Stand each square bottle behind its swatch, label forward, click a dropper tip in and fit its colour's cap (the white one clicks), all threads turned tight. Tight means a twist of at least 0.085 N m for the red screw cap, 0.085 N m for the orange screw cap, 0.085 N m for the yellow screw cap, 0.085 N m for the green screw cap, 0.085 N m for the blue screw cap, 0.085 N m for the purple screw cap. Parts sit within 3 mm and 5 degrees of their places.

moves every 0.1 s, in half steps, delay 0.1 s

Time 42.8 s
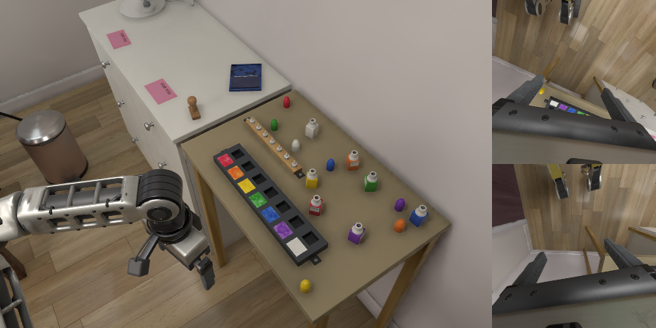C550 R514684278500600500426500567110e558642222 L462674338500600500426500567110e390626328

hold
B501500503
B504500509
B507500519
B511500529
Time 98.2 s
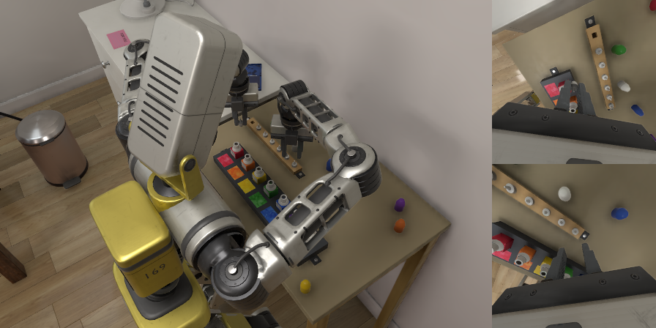C550 R519722444500600500599500486031e543656376 L482714468501600501600499498013e416670496

R508538514502486499500 L486510450
R502522503 L492512472
L498514489
R500502500 L501512497
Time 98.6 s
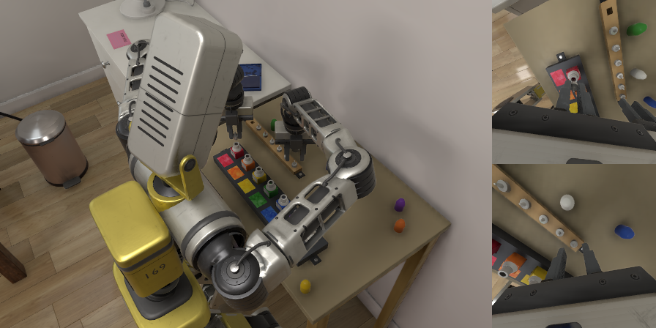C550 R521729447500600500600500496031e542662379 L479716459500600500600500498013e418670496

L500508500
hold
hold
hold
R500506500 L499508503
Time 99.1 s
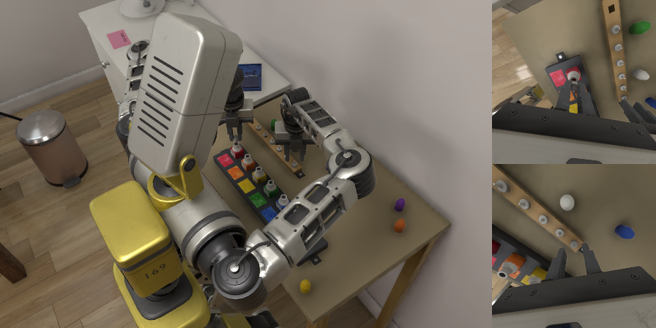C550 R521729447500600500600500496031e542662379 L479717459500600500600500498013e418671496

R501514502 L499516503
R501530502 L498518501
R500538500 L500516500
R500530500 L500518500
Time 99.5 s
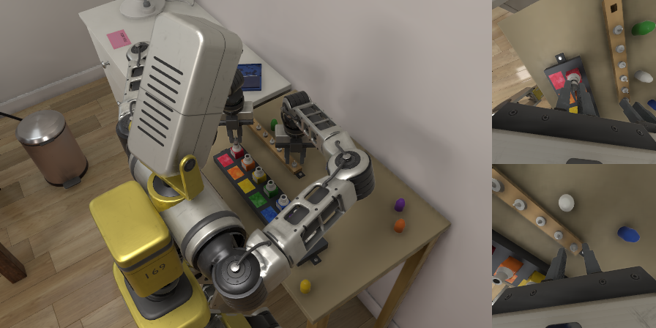C550 R521733447500600500600500496031e542664379 L479720459500600500600500498013e417672496

R500516500500500500469 L500522500
L498526501
R501504502 L498530501
L498528501
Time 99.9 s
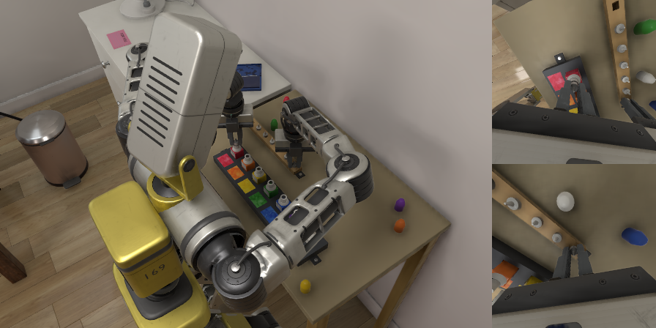C550 R521736447500600500600500496013e542666380 L479723459501600500600499498014e417673496

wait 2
L498512501
L498504501499500503515
L498502501
hold
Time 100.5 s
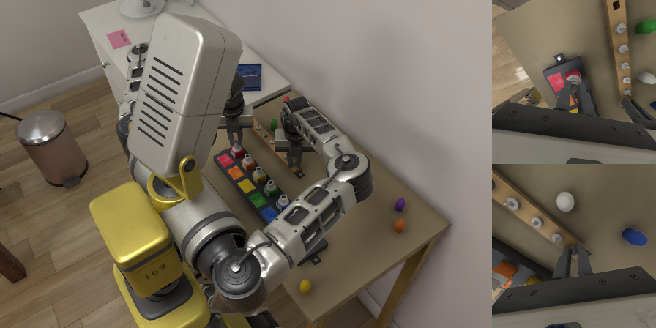C550 R521736447500600500600500496013e542666380 L479723459500600500600500498013e417673496

hold
hold
hold
R500502500 L503498501
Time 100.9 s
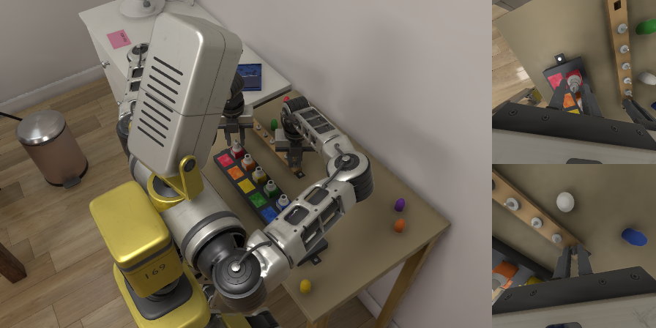C550 R521736447500600500600500496013e542666380 L479723459500600500600500498028e417673496

R500492500 L504486502
R501474497 L504470507
R501442483 L511454522
R503418463 L524448539
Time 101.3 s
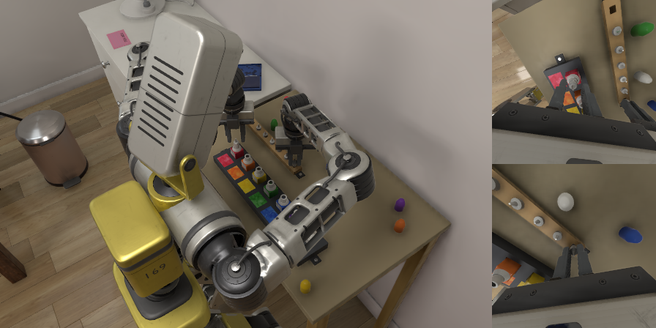C550 R521732446500600500600500496013e542665379 L479719460500600500600500498028e418672496

R507414430e533438438 L538464563
R510426400498500501500 L547488581500500500503
R513452378 L551518588e517500501
R514478368 L548542583
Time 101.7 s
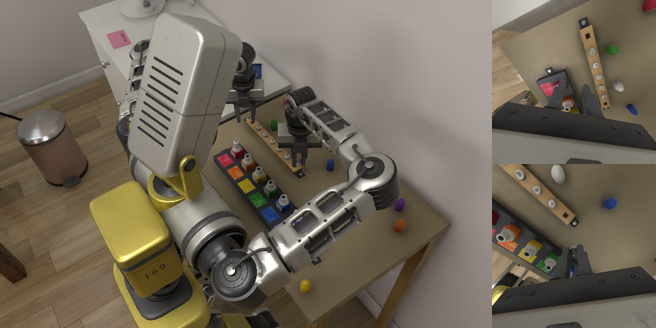C550 R523715430500600501600500496013e549653366 L488713474500600500600500498031e420671496

R513494363 L538562563
R514500365 L526574543
R511504372 L512562523
R509506384e509504387 L504538507
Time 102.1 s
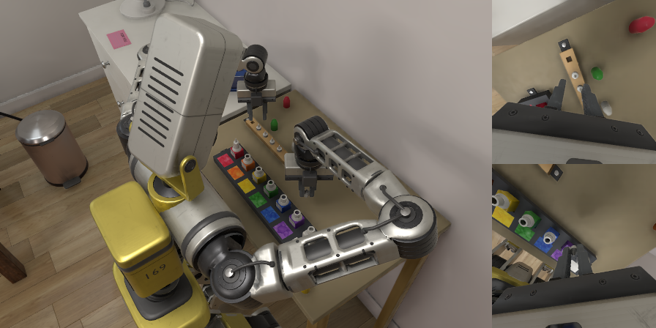C550 R525714401500600501600500496013e557650340 L495726487499600499600501498031e424674497

R508508413 L500516500
R505512446
R503514475
R502514492
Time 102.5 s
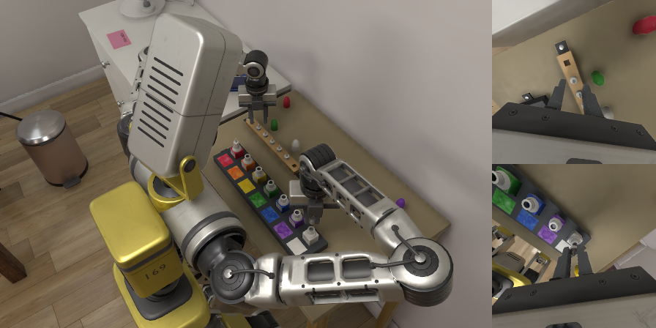C550 R526716385500600500600500495013e558652321 L496729487500600500600500498031e424675497

R500510500
hold
R500502500
hold
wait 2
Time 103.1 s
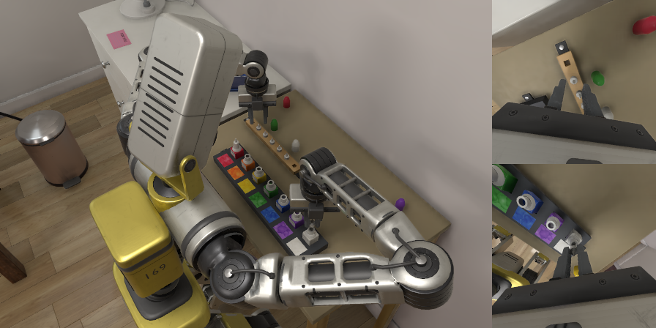C550 R526717384500600500600500496013e558653320 L496729487500600500600500498031e424675497

R500508500 L500516500
R500518500 L500530500
R500520500 L500536500
R500516500 L500530500499500498469
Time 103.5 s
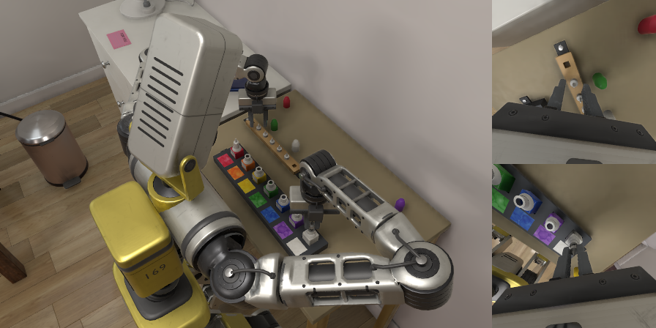C550 R526720384500600500600500496013e559654321 L495733487500600500600500498031e424676496

R500518500 L500520500
R500520500 L500510500
R500526500
R500530500
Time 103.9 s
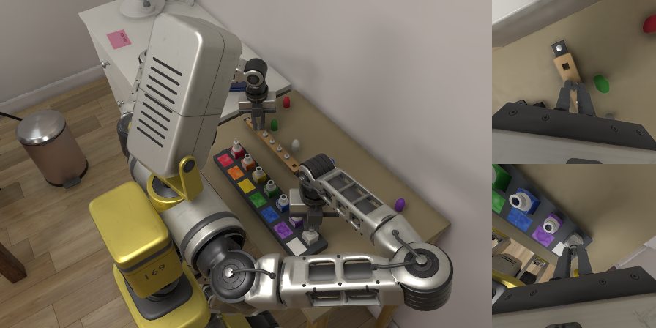C550 R526722384500600500600500496013e559655321 L496736487501600500600499498014e424678496

R500524500
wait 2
R500512500
R500504500498500501515
R500502500
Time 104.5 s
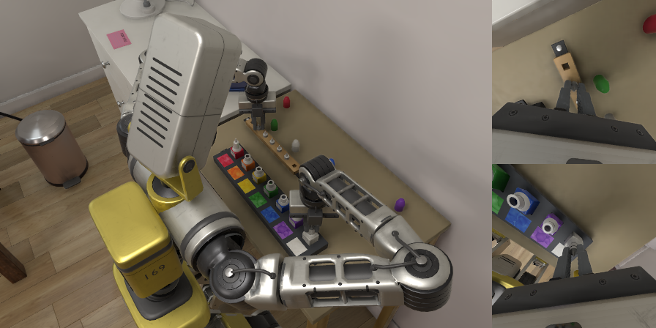C550 R526723384500600500600500496013e559656321 L496736487501600500600499498013e424678496

hold
hold
hold
hold
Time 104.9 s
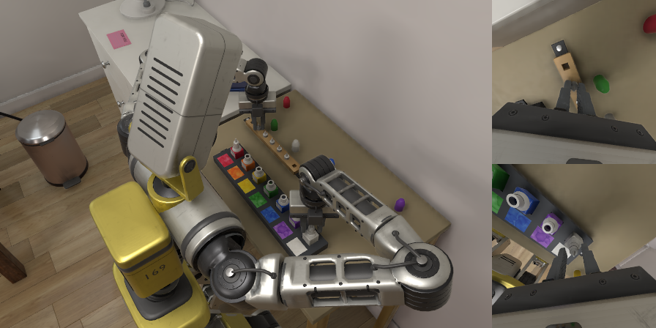C550 R526723384500600500600500496028e559656321 L496736487500600500600500498013e424678496

R501498502 L498506501
R503486501 L498492501
R509472495 L499472498
R524450481e490478460 L497436488
R543438467 L494412471
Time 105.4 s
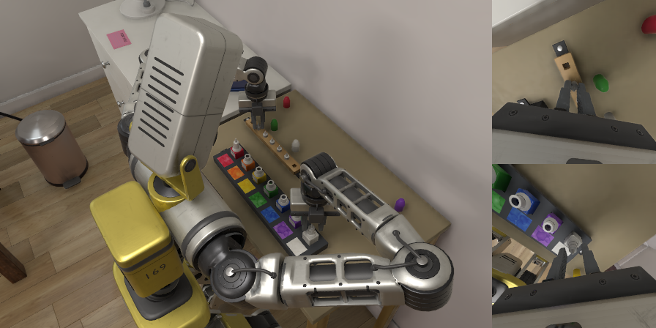C550 R527720384500600499600500496028e559655320 L495733487500600499600500498013e424677496

R568450450 L489414443
R588474433500500500500 L484432416
R601490423 L480460393
R605498418 L477486381e529484499
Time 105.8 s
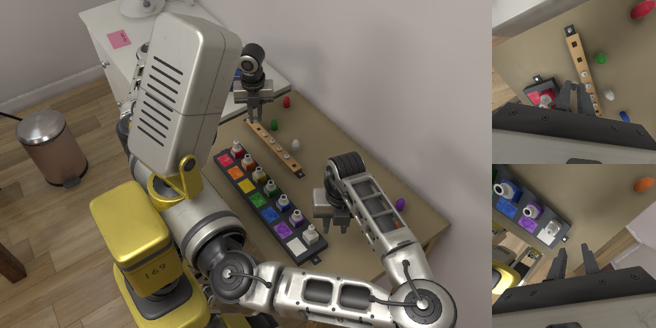C550 R541710373500600500600500495028e554655302 L493716475501600500600499498014e424672497

R605502418 L478500387
R604502421 L481504404
R591504431e474514462 L488508430
R575506443 L493512457
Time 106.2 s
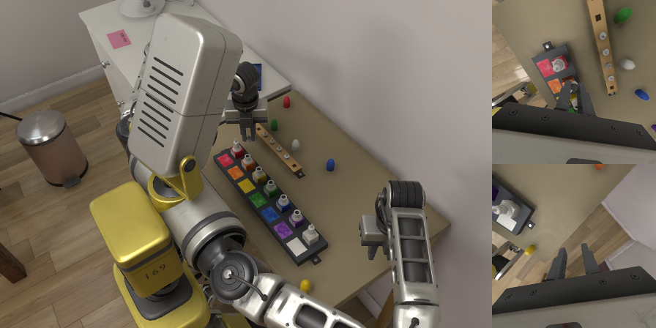C550 R563709356499600500600501495028e547663286 L488714452500600500600500498014e432669496

R551504464 L496514481
R528504481 L499514494
R512502493 L500510500
R503502498 L501506502
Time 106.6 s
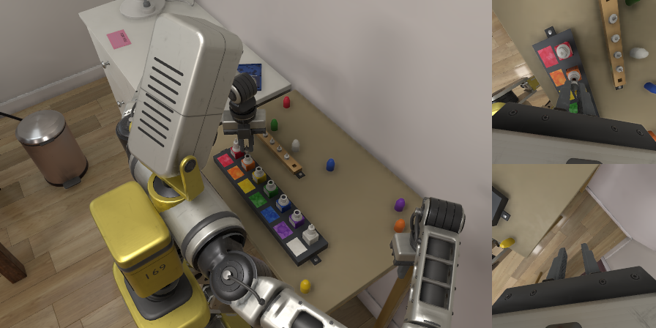C550 R574710347500600500600500496028e544665282 L487717446500600500600500498014e435670496

hold
hold
L500500500
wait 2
L500506500
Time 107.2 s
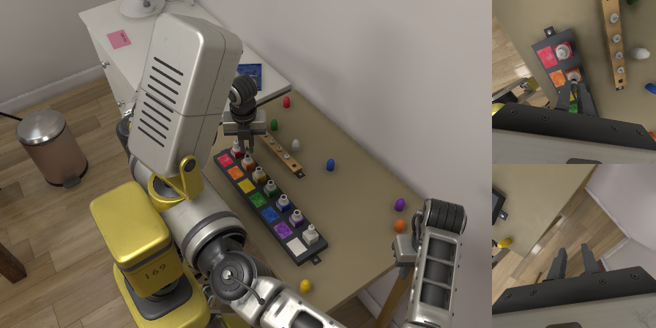C550 R575711346500600500600500495028e544665282 L487717447500600500600500498014e435670496

L499512498
L499514498501500502500
L500516500
L500518500
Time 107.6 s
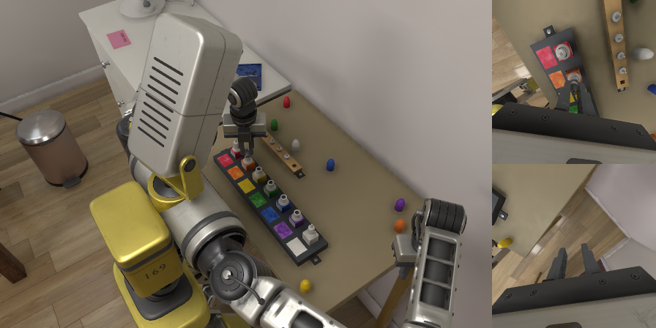C550 R575711346500600500600500495028e544665282 L487720446500600500600500498014e435671496

L500520500
L500524500
L500526500
L500522500
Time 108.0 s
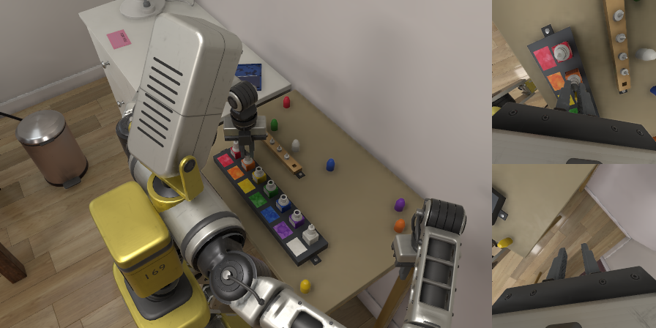C550 R574711346500600500600500496028e544665282 L487722446500600500600500498014e435673496

hold
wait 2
L498512501
L498504501498500501515
L500502500
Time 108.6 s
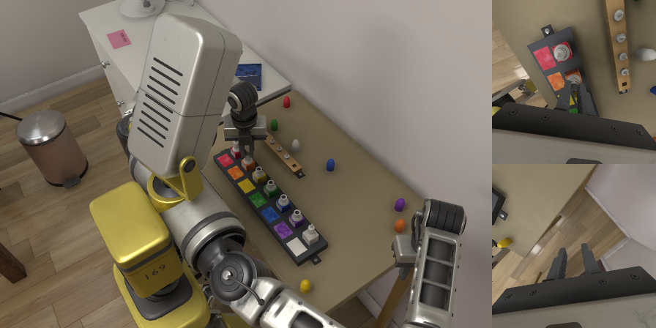C550 R575711346500600500600500495028e544665282 L487722446500600500600500498013e435673496

L500500500
hold
L498496501
R497496507 L498484508
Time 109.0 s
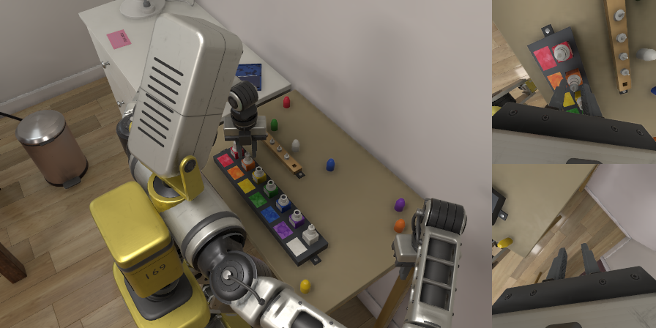C550 R575711346500600500600500495028e544665282 L487722446500600500600500498028e435673496

R490494515 L496466521
R481496535 L489448547
R469498556 L481440572
R455500581 L474458600
